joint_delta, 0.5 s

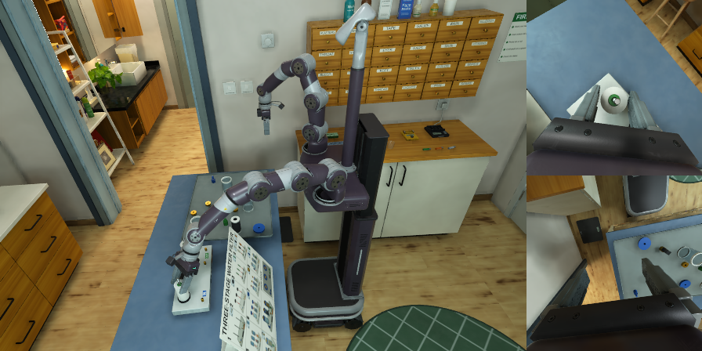R joints 37 0 12 118 0 49 -37, 300 -368 301, 0 0 -100, 0 100 0, 94. L joints 22 74 -1 51 -23 28 -142, 667 477 112, 39 35 -85, 67 -74 0, 50. Torso joints 805. Base. Camera 308 1186 1111, 2 -81 -59, -100 2 -6

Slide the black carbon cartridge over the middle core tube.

L458299576699397444632500 B500500500
